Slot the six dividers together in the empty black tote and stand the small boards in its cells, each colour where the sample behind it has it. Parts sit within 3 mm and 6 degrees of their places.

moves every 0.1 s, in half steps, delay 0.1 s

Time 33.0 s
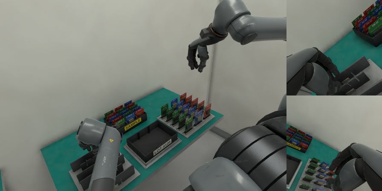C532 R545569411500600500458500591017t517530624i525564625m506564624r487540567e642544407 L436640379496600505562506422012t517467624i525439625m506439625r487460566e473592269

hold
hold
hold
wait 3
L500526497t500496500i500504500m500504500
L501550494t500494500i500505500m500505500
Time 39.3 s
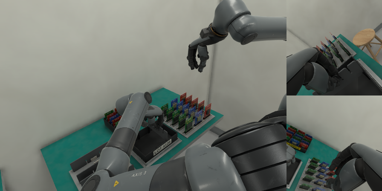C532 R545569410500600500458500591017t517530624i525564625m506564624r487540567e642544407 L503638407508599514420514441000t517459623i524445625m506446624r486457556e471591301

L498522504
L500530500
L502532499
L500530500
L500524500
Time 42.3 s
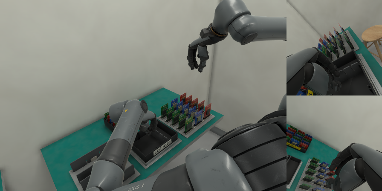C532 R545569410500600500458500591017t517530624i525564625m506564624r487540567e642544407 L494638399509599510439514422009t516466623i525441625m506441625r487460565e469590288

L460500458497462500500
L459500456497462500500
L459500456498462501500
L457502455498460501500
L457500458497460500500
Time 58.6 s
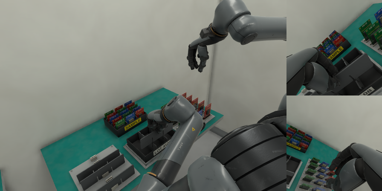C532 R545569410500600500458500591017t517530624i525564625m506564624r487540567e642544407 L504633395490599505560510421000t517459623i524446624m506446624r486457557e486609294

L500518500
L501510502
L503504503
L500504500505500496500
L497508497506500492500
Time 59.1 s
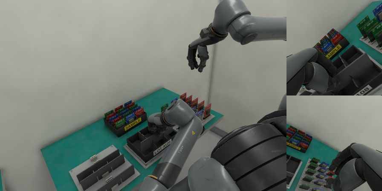C532 R545569410500600500458500591017t517530624i525564625m506564624r487540567e642544407 L504637396490599505560510421000t517459623i524446624m506446624r486457556e486609293

L497514497
L497520497
L499524498
L500528500
L500530500
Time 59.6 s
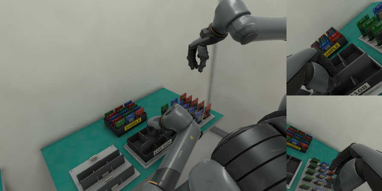C532 R545569410500600500458500591017t517530624i525564625m506564624r487540567e642544407 L504642395493599508561510421000t517459623i524446624m506446624r486457556e487610289

L500528500e499500496
L500518500
L500510500
hold
L500502500
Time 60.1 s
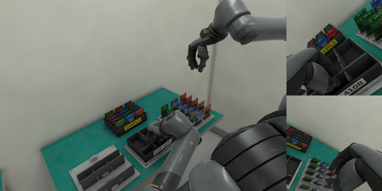C532 R545569410500600500458500591017t517530624i525564625m506564624r487540567e642544407 L504648395493599508561510421000t517459623i524446624m506446624r486457556e487611289

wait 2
L500500500t503483493i499510496m500508496
Lt499500500i500501500m500501500
Lt500501500i500499500m500499500
Lt500501500i500498500m500498500
L498500501t500501499i500498499m500498499
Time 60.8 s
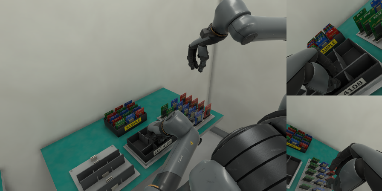C532 R545569410500600500458500591017t517530624i525564625m506564624r487540567e642544407 L504648395493599508561510421000t516461624i524445625m506445624r486457556e487611289

L498496501t500502500i500498500m500497500
L500480500t500503500i500497500m500497500
L497464500i500498500m500499500
L484458493t500502500r500501503
L464460485t500502500m500500501r500501505
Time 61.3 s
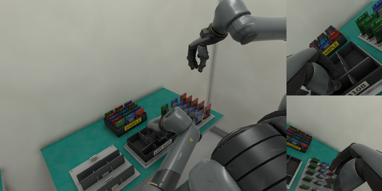C532 R545569411500600500458500591017t517530624i525564625m506564624r487540567e642544407 L503643395493599508560510421007t516464623i525441624m506441624r486457556e487610289

L434474474r500501505
L411488465499498498500m500499500r500501505e464464444
L399498459m500499500r500501505
L399500459r500501504
L399500459499500498500r500501503
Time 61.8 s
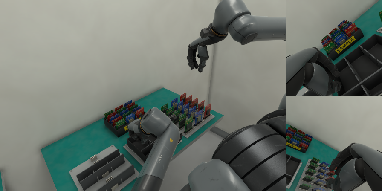C532 R545569410500600500458500591017t517530624i525564625m506564624r487540567e642544407 L482638387494600507561509422009t516466623i525441624m506441624r487459564e479603278

L400498461
L400498461499498498500e479456453
L400500461e481454458
L400500461e485458463
L404504462498498501500e489462471
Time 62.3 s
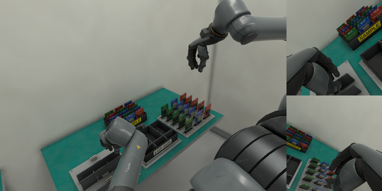C532 R545569411500600500458500591017t517530624i525564625m506564624r487540567e642544407 L455638376496600506562508422009t516466623i525441624m506440625r487460567e474592264

L429514471e493478482
L453522481e501494492
L480520491
L496506498500500500500
L502502499
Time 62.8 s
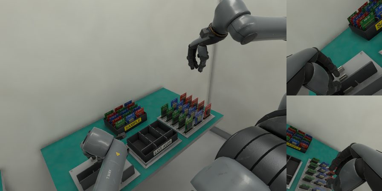C532 R545569411500600500458500591017t517530624i525564625m506564624r487540567e642544407 L441642371495600506562507422009t516466623i525441624m506440625r487460567e472586260

hold
L500504500t500498500i500502500m500503500
L501524502t500495500i500504500m500505500
L501544502m500505500
L500536500t500496500i500504500m500505500
Lt500499500i500504500m500502500
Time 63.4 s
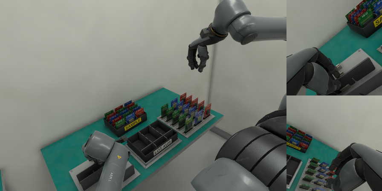C532 R545569410500600500458500591017t517530624i525564625m506564624r487540567e642544407 L442647371495600505562507422002t516463624i524444624m506444625r487460567e474589261

L502502499i500501500m500501499
L502502499t502486495i500505498m500507496r500500499
Lt504473488i499511495m500512493r500500497
L500498500t505465482i499516492m500516491
L500474500t505467483m500516491r500500497
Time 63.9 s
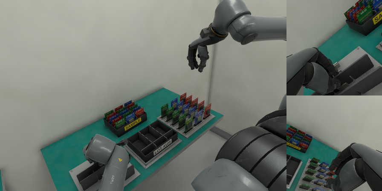C532 R545569410500600500458500591017t517530624i525564625m506564624r487540567e642544407 L442649371495600505562507422000t516461623i524446624m506446624r487460566e474590261

L500446500i499516492m500517491r500500497
L500418500r500500497
L508406504r500500497
L541428521e483476511
L574464540t506468483r500499497
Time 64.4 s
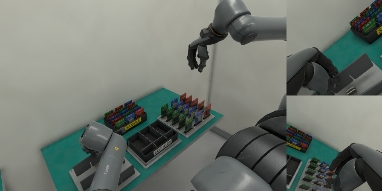C532 R545569410500600500458500591017t517530624i525564625m506564624r487540567e642544407 L442633371495600506562507422000t516459623i524446624m506447625r487460561e471583259

L592488548500502500500
L597496552501502502500
L597500552r500499499
L599500551
L599500551503502500500
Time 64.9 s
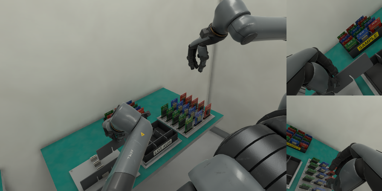C532 R545569411500600500458500591017t517530624i525564625m506564624r487540567e642544407 L465628383494600506562508422000t516459623i524446624m506447625r487459558e471590271

L597500552e517536571
L597502552e521532576
L593502550e526530575
L580508540
L557514528501502502500
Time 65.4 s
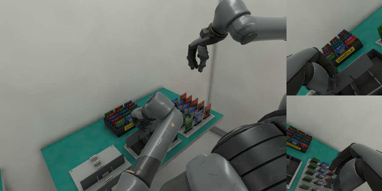C532 R545569411500600500458500591017t517530624i525564625m506564624r487540567e642544407 L492629397494600507561509421000t516459623i524446624m506447625r487458557e477600291

L531510516
hold
L500500500502500499500
L499500498
L500500500500500500500
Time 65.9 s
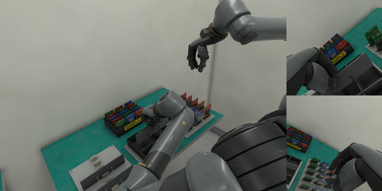C532 R545569410500600500458500591017t517530624i525564625m506564624r487540567e642544407 L499631401493599508560510421000t516459623i524446624m506447625r487458557e480603297

L503508500495502507500
L506518501493502514500
L504522499495502509500
L502524499
L500522500
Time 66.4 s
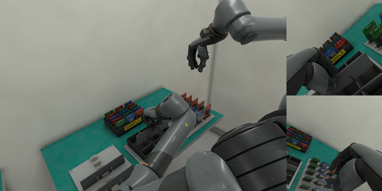C532 R545569411500600500458500591017t517530624i525564625m506564624r487540567e642544407 L500634401488599505559511420000t516459623i524446624m506447625r487458557e481603298

L500518500
L500510500
L503504500
L500504500505500496500
L497508497506500492500
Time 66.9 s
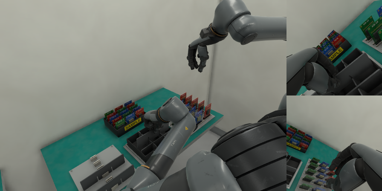C532 R545569411500600500458500591017t517530624i525564625m506564624r487540567e642544407 L500638401488599505559511420000t516459623i524446624m506447625r487458557e481604298

L497512497
L499518498
L500524500
L500528500499500498500e499500498
L498530501496500495500
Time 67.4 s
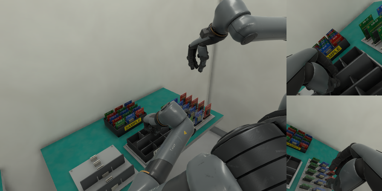C532 R545569410500600500458500591017t517530624i525564625m506564624r487540567e642544407 L500642401491599507559511420000t516459623i524446624m506447625r487458557e482605295

L498526501495500494500
L500518503492500494500
L498512501492500494500
hold
L500502500
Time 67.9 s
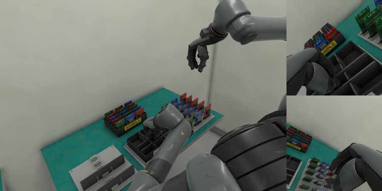C532 R545569410500600500458500591017t517530624i525564625m506564624r487540567e642544407 L500648401496600502559504420000t516459623i524446624m506447625r487458557e482605296

hold
hold
L498500501495498497500t503483493i499509496m500509495
L498500501489498493500t499500500i500501500m500501500
L498500501492500494500t500501500i500499500m500499500
Lt500501500i500498500m500498500
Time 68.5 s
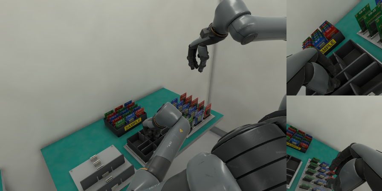C532 R545569410500600500458500591017t517530624i525564625m506564624r487540567e642544407 L500648401499600498560499420000t516461623i524446624m506446625r487458557e482605297

L500498500t500501500i500498500m500498500
L500494500t500502500i500497500m500497500
L501480502503500503500t500502499i500497500m500497500
L499466498508500506500i500498500m500497500r500500501
L488458489510500510500t500502500r500501505
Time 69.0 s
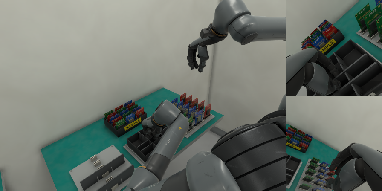C532 R545569410500600500458500591017t517530624i525564625m506564624r487540567e642544407 L499647401500600497560497420004t516463623i524443624m506443625r487458557e482605298

L471460475509500508500t501502501r500502506
L446474459508500504500i500499500r500501506e470476442
L424490446504498502500r500500505e466468424
L416498439r500500503e471462418
L416500439r500500502e477460418
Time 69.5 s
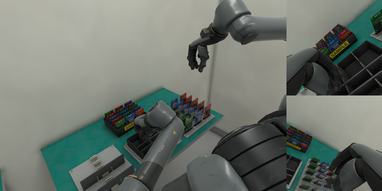C532 R545569411500600500458500591017t517530624i525564625m506564624r487540567e642544407 L488638393494600505560507420009t517466624i525441624m506441625r487460565e476600286

L416500439502498499500e479454421
L416500439
L415500438500498500500
L415500438499498498500
L413500439
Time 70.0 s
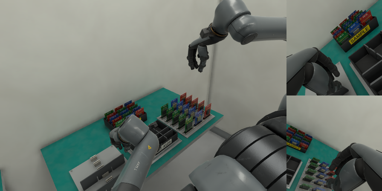C532 R545569410500600500458500591017t517530624i525564625m506564624r487540567e642544407 L466638377495600505561507421009t517466624i525440624m506441625r487460566e471587265

L419504443500498500500
L440514456e502468467
L463524474500498500500e503486482
L483518488
L495508497
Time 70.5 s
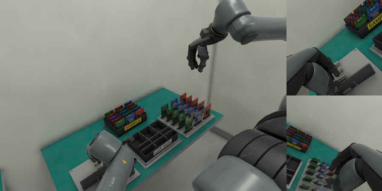C532 R545569410500600500458500591017t517530624i525564625m506564624r487540567e642544407 L448641364496600505562507422009t517466624i525440624m506441625r487460566e471577254

hold
hold
hold
hold
L500524500t500495500i500504501m500506500
L503546500
